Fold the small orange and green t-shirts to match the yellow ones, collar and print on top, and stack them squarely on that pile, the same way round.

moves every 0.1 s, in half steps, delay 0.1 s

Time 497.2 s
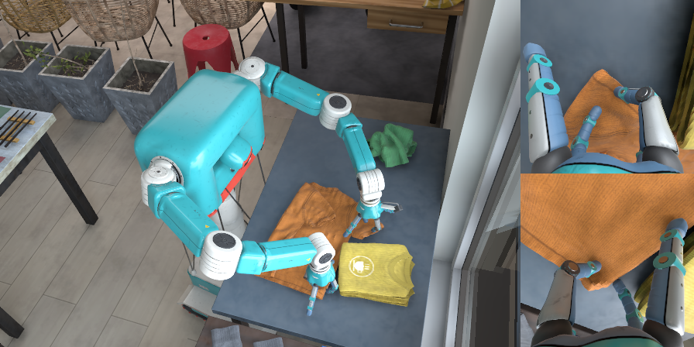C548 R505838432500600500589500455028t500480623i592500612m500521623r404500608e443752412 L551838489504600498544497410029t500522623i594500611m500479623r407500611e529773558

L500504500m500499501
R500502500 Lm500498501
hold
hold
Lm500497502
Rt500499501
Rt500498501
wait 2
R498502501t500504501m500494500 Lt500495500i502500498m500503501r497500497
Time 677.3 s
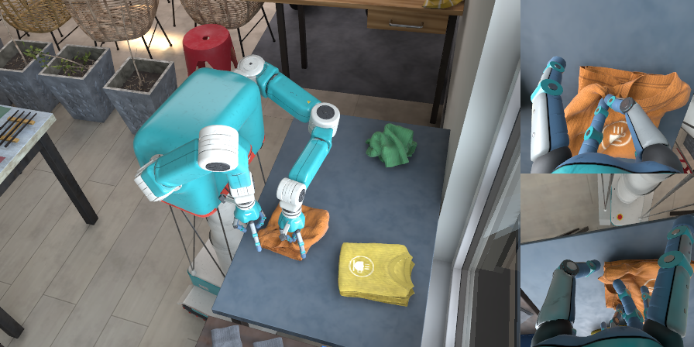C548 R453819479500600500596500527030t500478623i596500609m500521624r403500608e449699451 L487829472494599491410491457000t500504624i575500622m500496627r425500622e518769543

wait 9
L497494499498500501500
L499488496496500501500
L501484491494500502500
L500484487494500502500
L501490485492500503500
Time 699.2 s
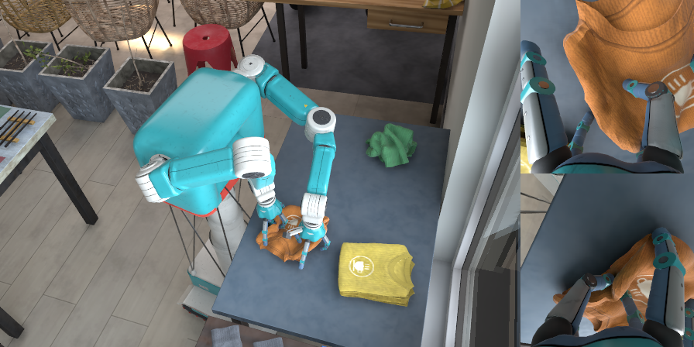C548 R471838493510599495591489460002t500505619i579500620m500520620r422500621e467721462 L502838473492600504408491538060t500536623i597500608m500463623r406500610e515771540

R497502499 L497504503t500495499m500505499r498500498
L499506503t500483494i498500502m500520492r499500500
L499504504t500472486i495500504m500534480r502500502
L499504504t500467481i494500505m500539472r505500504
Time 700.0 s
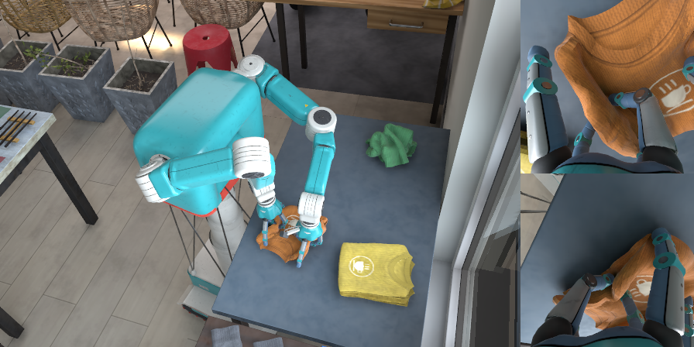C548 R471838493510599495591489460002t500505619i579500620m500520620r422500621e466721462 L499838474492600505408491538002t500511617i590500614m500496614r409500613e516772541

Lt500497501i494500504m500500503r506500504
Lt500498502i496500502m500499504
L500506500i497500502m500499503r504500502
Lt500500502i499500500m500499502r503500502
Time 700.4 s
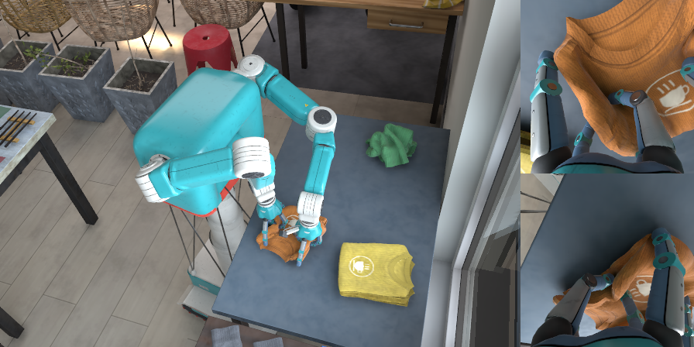C548 R471838493510599495591489460002t500505619i579500620m500520620r422500621e466721462 L499838474492600504408491538004t500510619i584500618m500493618r412500615e516771541

Lm500498502r503500502
Lt500502502i503500498m500498502r502500501
Li505500497m500498502r501500500
Li506500496m500498501r498500499
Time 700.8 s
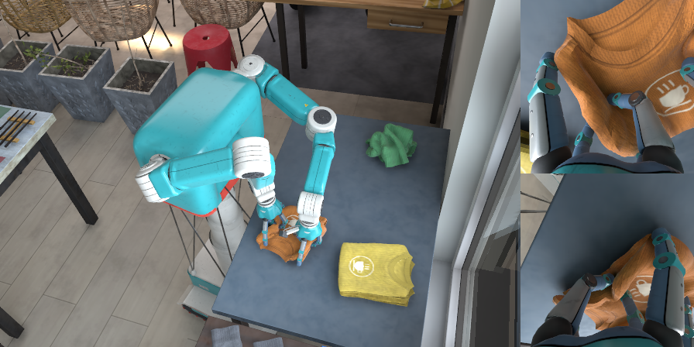C548 R471838493510599495591489460002t500505619i579500620m500520620r422500621e466721462 L499838474492600504408491538005t500509620i583500618m500491621r412500615e516771541

Lt500503503i506500496m500498501r497500498
Li505500496
Li504500497r497500497
Li503500497
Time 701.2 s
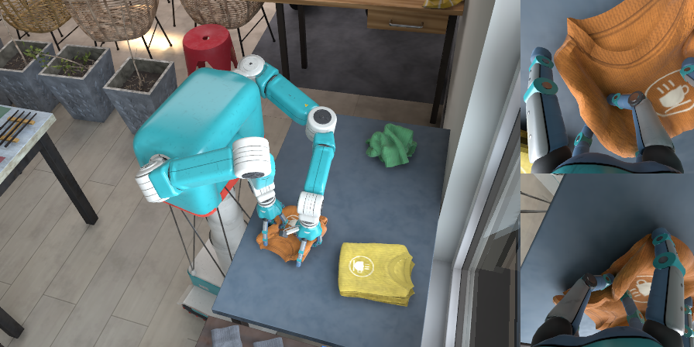C548 R471838493510599495591489460002t500505619i579500620m500520620r422500621e466721462 L499838474492600504408491538007t500508620i590500614m500488622r410500614e516771541

Li503500498r495500496
hold
Lt500504502
hold
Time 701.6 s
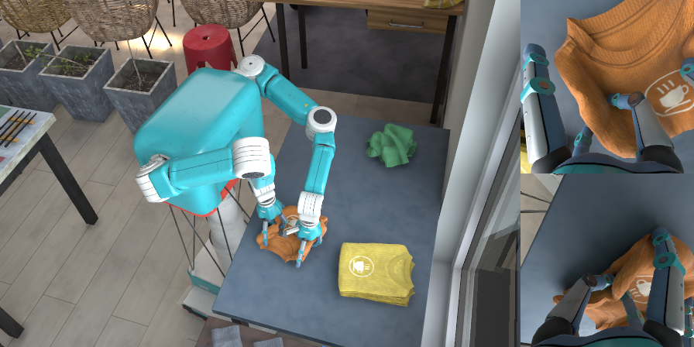C548 R471838493510599495591489460002t500505619i579500620m500520620r422500621e466721462 L499838474492600504408491538007t500508621i594500611m500488622r408500612e516771541

Li501500499
Lr499500499
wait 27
Lt500501502m500503499
Lt500492496i500500499m500517490r500500499
L501506502t500482488i498500501m500530477r502500502
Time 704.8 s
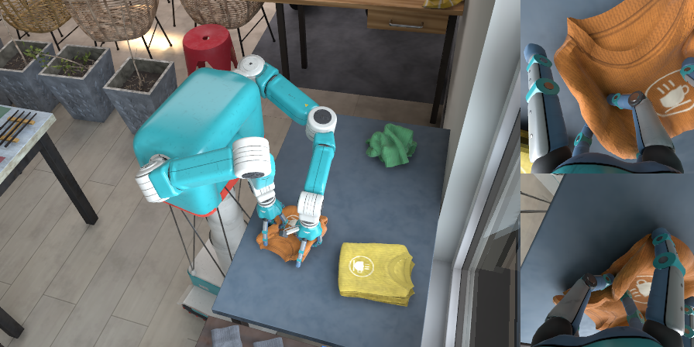C548 R471838493510599495591489460002t500505619i579500620m500520620r422500621e466721462 L499838474492600504408491538007t500508620i593500611m500488622r406500611e516771541

Lt500476481i496500503m500536465r504500503
Li496500503r505500504
Li497500502r505500504
Lr505500504
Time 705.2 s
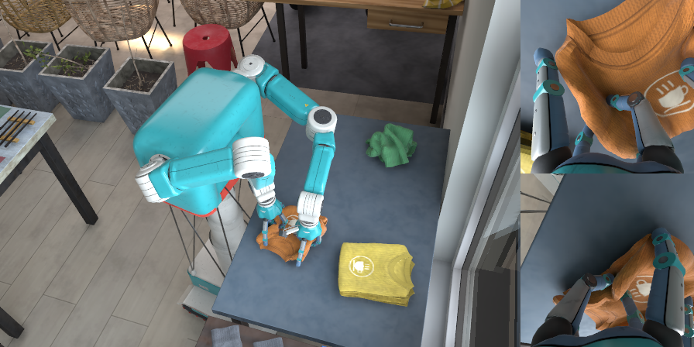C548 R471838493510599495591489460002t500505619i579500620m500520620r422500621e466721462 L499838474492600504408491538002t500506619i587500616m500491621r409500613e516771541

L503508501
Li501500499r504500503
L502506499
hold
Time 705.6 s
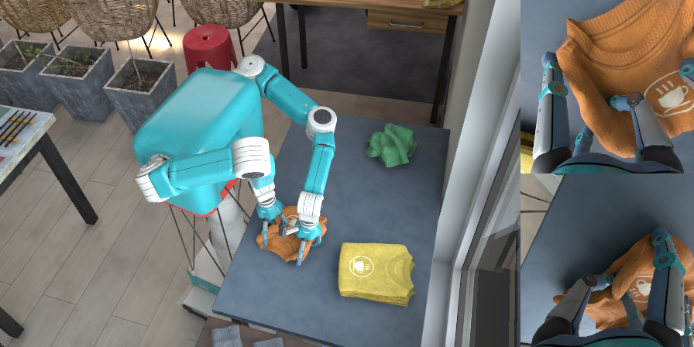C548 R471838493510599495591489460002t500505619i579500620m500520620r422500621e466721462 L499838474492600504408491538002t500506619i582500619m500491621r412500615e516771541

Li503500498
hold
Lr503500502
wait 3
Lr503500502
R496498501 L503502501
R496490501 L503496501r504500502
R496482501 L504484499
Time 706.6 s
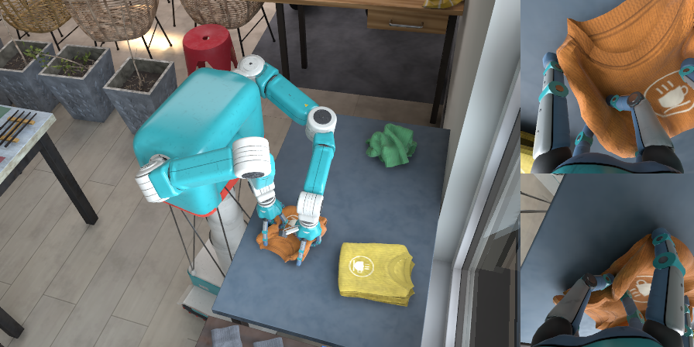C548 R471838493510599495591489460002t500505619i578500620m500520620r423500621e466721462 L499838474492600505408491538002t500506619i582500620m500491621r413500616e516771541

R496472501 L504472499r504500503
R496466501 L502466499r506500503
R497462503 L500464500r505500503
R497464503 L500462500r502500501
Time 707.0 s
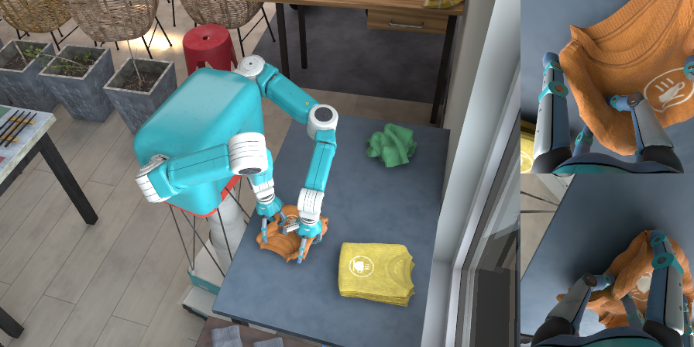C548 R470833493509599495591489460002t500505619i576500622m500520620r424500622e464716462 L499834474492600504408491538002t500506619i582500619m500491621r417500618e517769541

R498464501e481466506 L500462500r503500501
R498468501 L500468500
R496474501 L501474502
R497482503 L500482500r503500501
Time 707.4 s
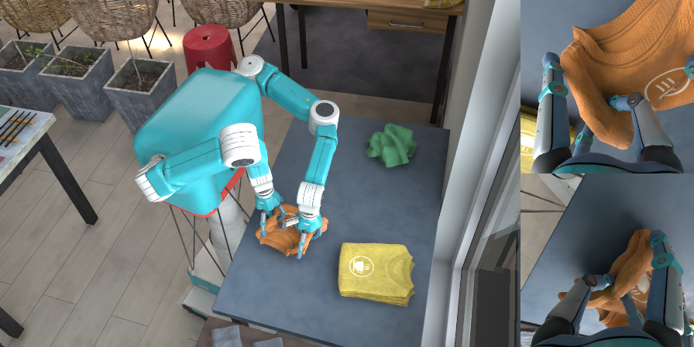C548 R470826493509599495591489460002t500505619i576500622m500520620r424500622e460709463 L500826474492600504408491538002t500506619i582500619m500491621r422500621e518765542

L500490500
hold
R498498501
hold
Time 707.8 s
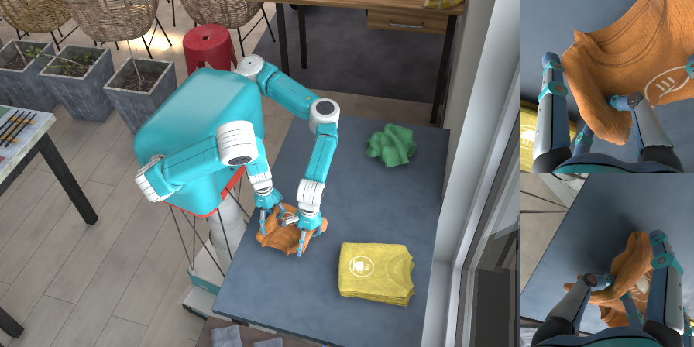C548 R470824493509599495591490460002t500505619i576500622m500520620r424500622e459707462 L500824474492600504408491538002t500506619i582500619m500491621r424500621e518764542

hold
hold
hold
hold
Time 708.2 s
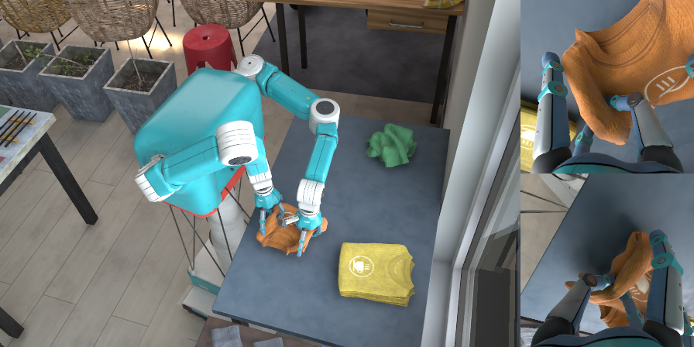C548 R470824493509599495591490460002t500505619i576500622m500520620r424500622e459707462 L500824474492600504408491538002t500506619i582500619m500491621r424500621e518764542

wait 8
R499488503 L498490501
R499480503500498500500 L501480502500498500500
R501470502500496500500 L501468504
R501464502500496500500 L501462504502496499500
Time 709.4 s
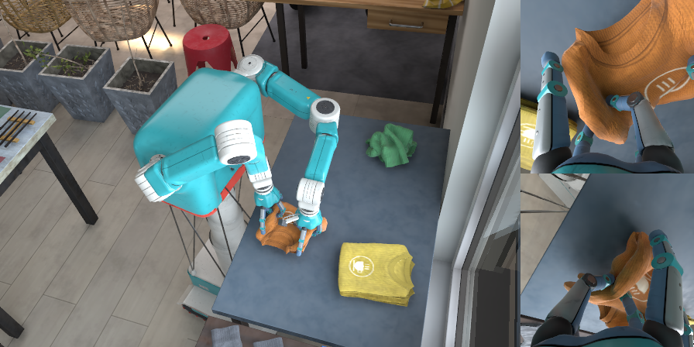C548 R470822493509599495591490460002t500505619i576500622m500520620r424500622e458705462 L500823474492600504408491537002t500506619i583500619m500491621r424500621e519763542

R503458503500496500500 L502456506502496499500
R504456501498494501500 L503454509500494500500
R506458500500490500500 L506458513500490500500
R508464497500486500500 L508466512500488500500
